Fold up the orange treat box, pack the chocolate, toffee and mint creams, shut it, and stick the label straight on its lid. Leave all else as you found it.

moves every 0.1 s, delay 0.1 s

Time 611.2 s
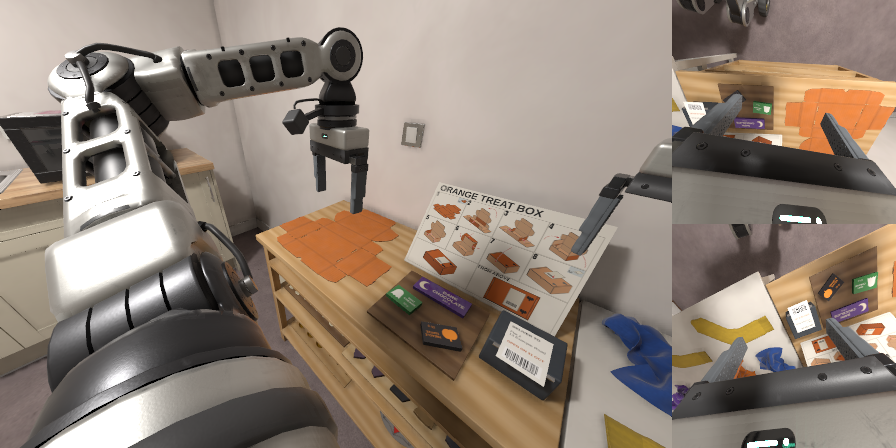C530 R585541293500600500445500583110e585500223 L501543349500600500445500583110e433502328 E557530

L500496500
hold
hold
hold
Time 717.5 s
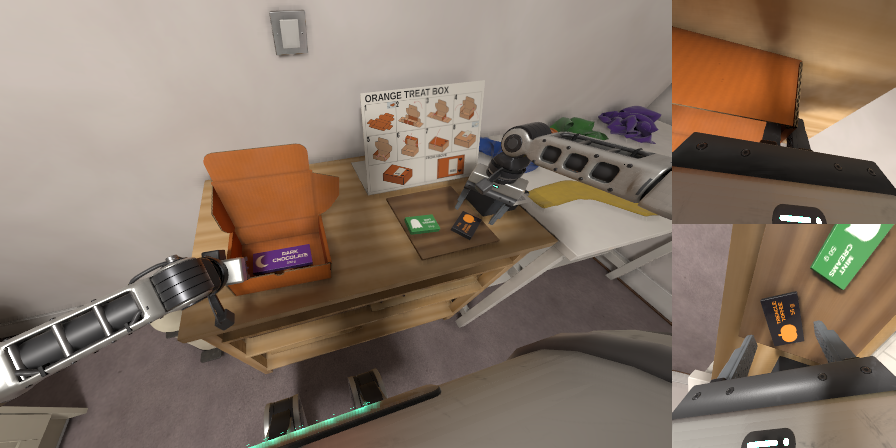C550 R596615355500600500423500564080e616543288 L439620317488582556402500479009e390570242 E485550

R499525500
R500517500
R500511501
hold
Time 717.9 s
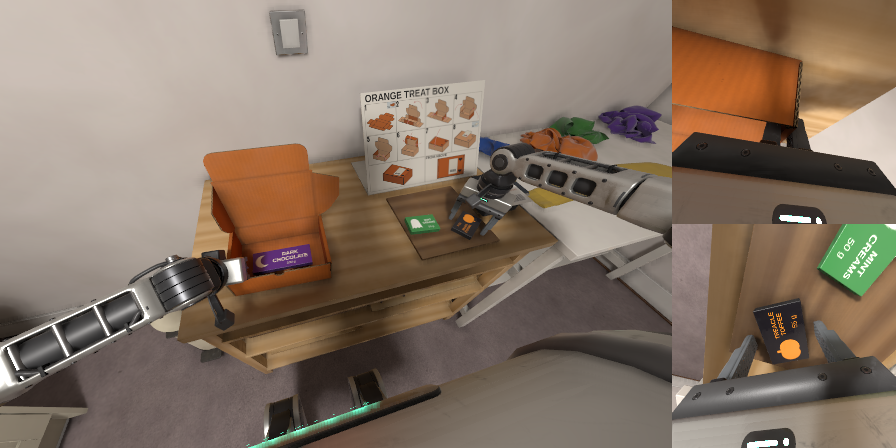C550 R595625355500600500423500564080e613548289 L439620317488582556402500479009e390570241 E485550

hold
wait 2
R500500500500500500497
hold
hold
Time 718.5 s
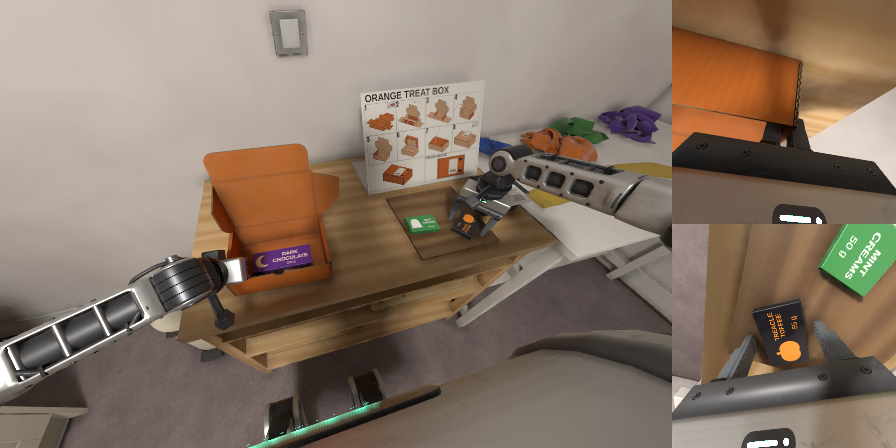C550 R596625355500600500423500564077e613548289 L439620317488582556402500479009e390570241 E485550

R499501501500500500497
hold
R500501500500500500497
R500500500
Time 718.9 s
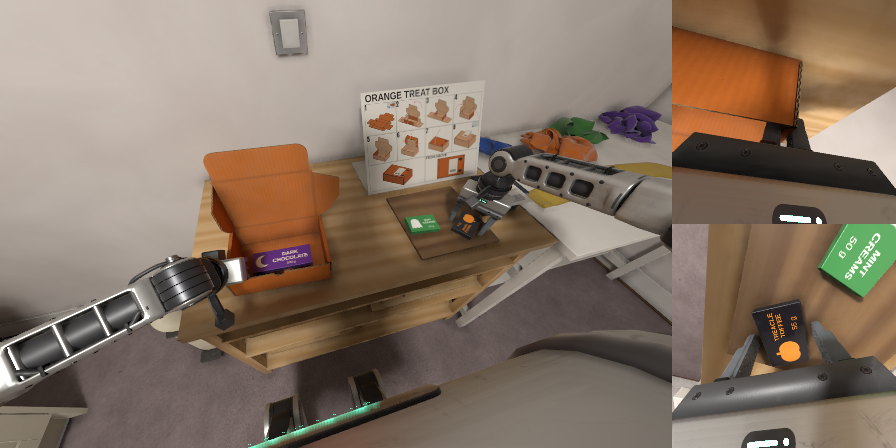C550 R595625355500600500423500564074e613548289 L439620317488582556402500479009e390570241 E485550

R500500501500500500497
hold
R499500501500500500497
hold
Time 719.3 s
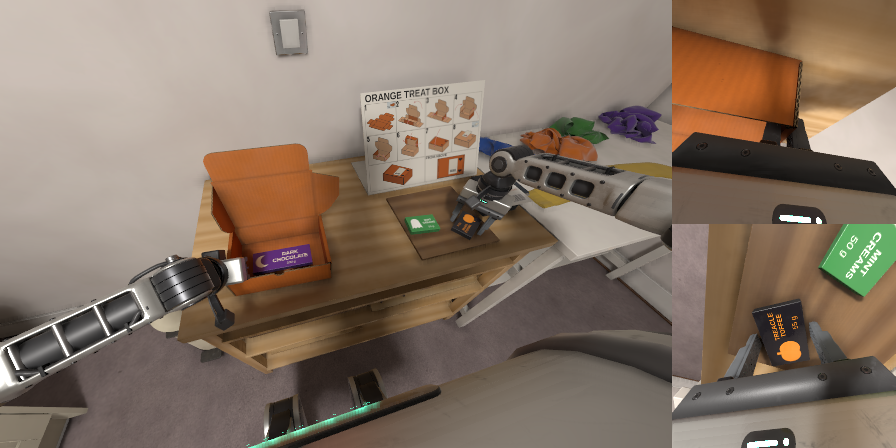C550 R596625355500600500423500564068e613548289 L439620317488582556402500479009e390570241 E485550

R500501500500500500497
R500501500
R500500500500500500497
hold
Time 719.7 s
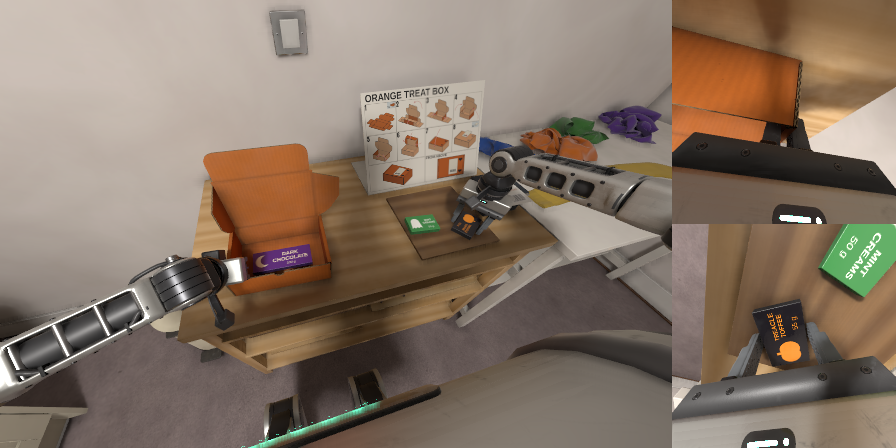C550 R595625355500600500423500564059e614548289 L439620317488582556402500479009e390570241 E485550

R500500501500500500497
hold
R499501501499500500497
hold
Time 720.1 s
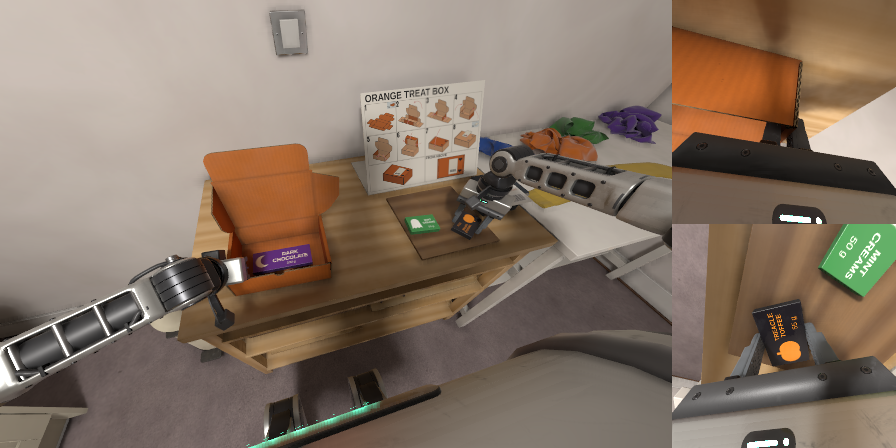C550 R595625355500600500423500564056e613548289 L439620317488582556402500479009e390570241 E485550

hold
R500499500500500500497
R500486500
R497471500500498500500
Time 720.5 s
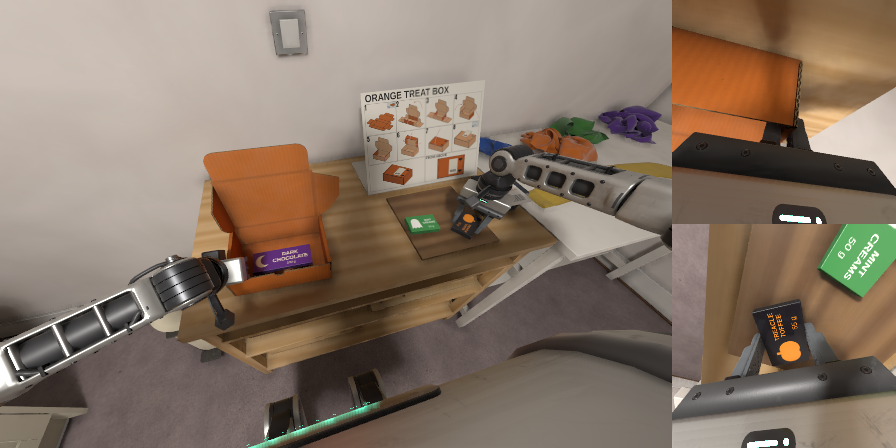C550 R595623355500600500423500564056e614547288 L439620317488582556402500479009e389570241 E485550

R481467497500490500500e505485499
R463469493500481500500
R451471490500474500500
R446473489499472500500
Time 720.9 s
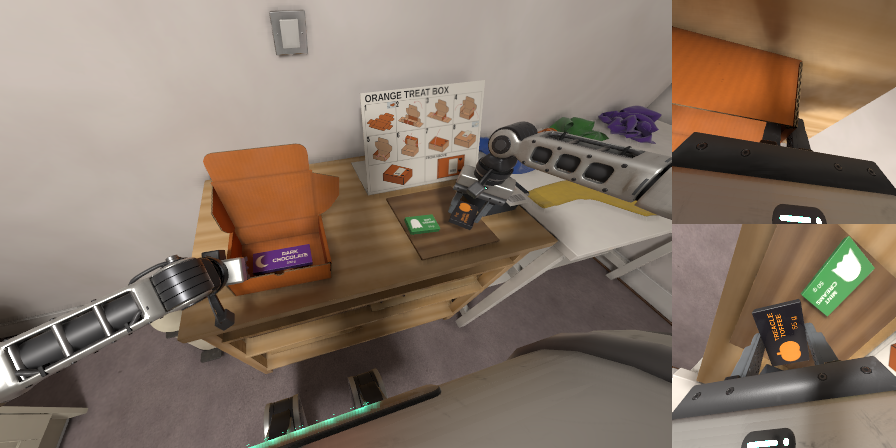C550 R582609352500600501410499543056e615542289 L439620317488582556402500479009e390570242 E485550

R443478489499474500500
R442483489500478500500
R441491488500485500500
R439498488499491500500
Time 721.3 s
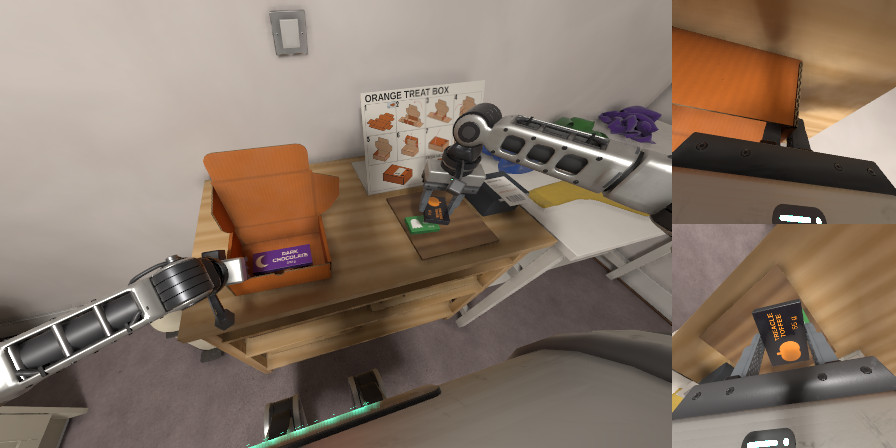C550 R557601346500600501401500512056e608546296 L439620317488582556402500479009e390570242 E485550

R438501488499494500500
R438501488500494500500e465512526
R438501487500494500500e462510525
R438501488500494501500
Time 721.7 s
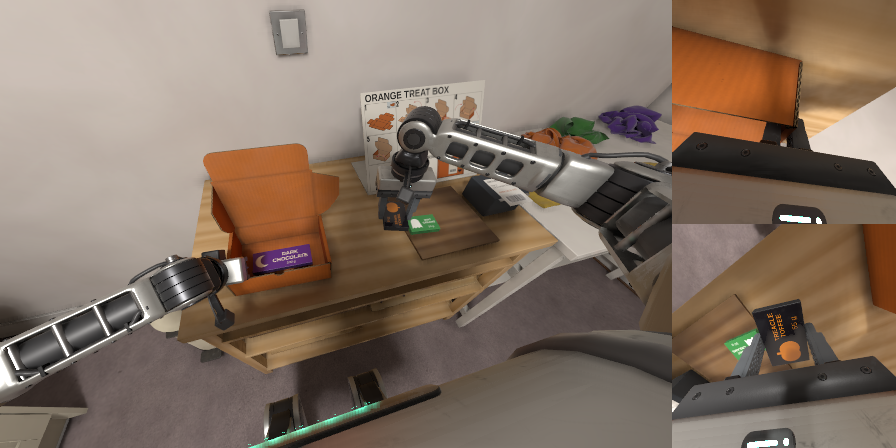C550 R530601341501600500400501502056e593551307 L439620317488582556402500479009e390570241 E485550

R438501488500494501500
R438501488500493500500
R438501487500493500500
R438501487500494500500
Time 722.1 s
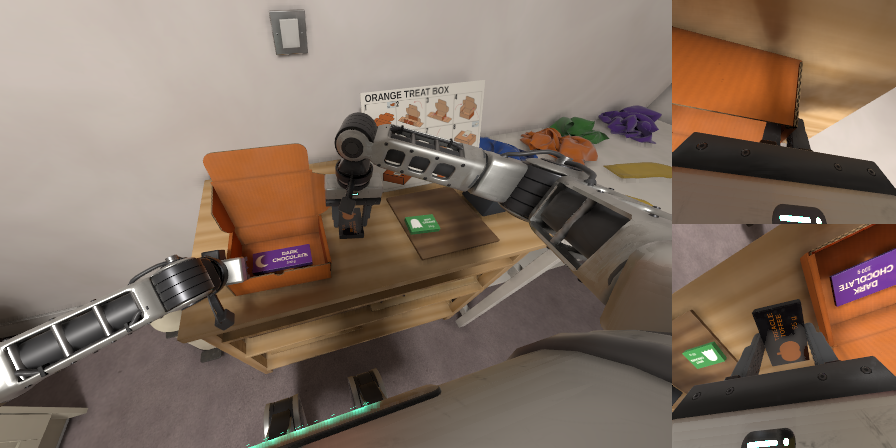C550 R506601336500600500400500493056e577555314 L439620317488582556402500479009e390570241 E485550

R438501488500494501500
R438500488500494501500e444498504
R439500488500494500500e443494500
R440503488500494500500e443494495
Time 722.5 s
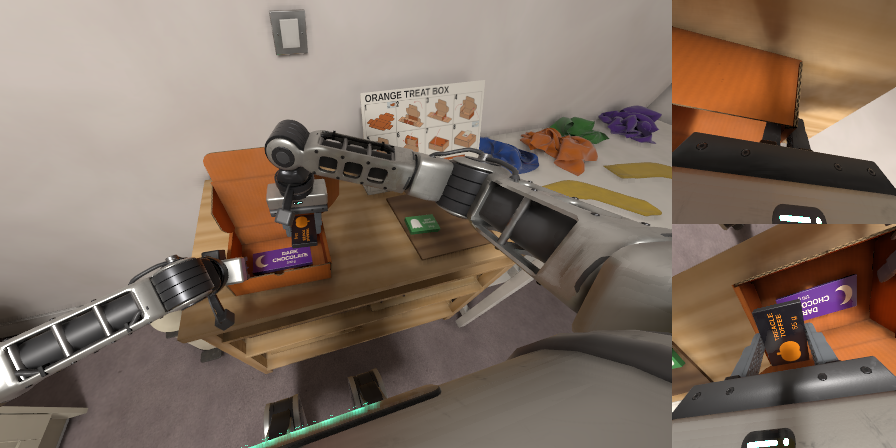C550 R476602329500600500401500483056e546556317 L439620317488582556402500479009e390570241 E485550

R449512490500495501500
R461522492500497501500
R475530496
R486535498
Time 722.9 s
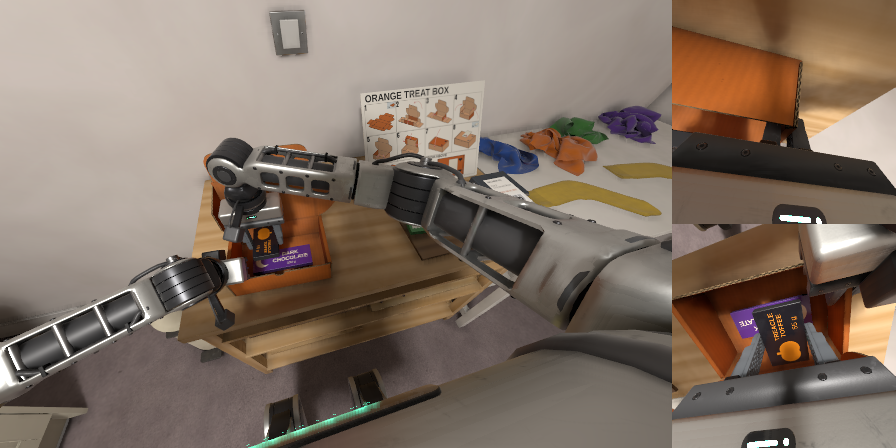C550 R459608325500600500402500478056e531556313 L439620317488582556402500479009e390570241 E485550

R494534500
R499530501
R500521501
R500512501
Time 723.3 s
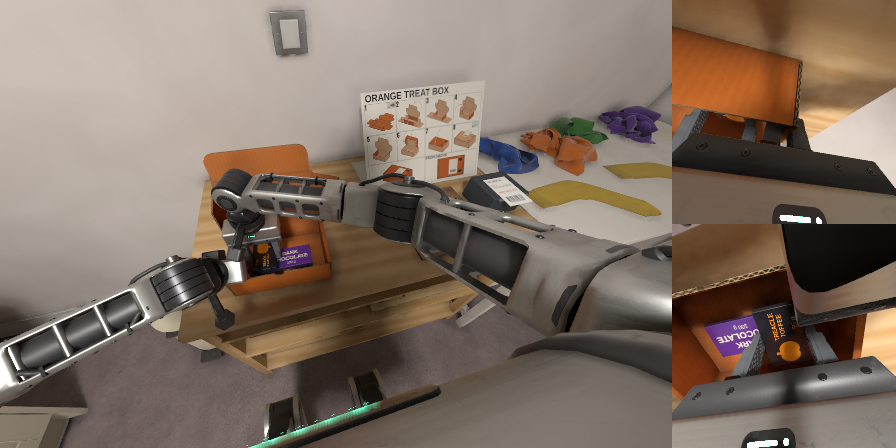C550 R456622325500600500402500478056e526562309 L439620317488582556402500479009e390570241 E485550

R500506501
hold
hold
hold
R499501501500500500500
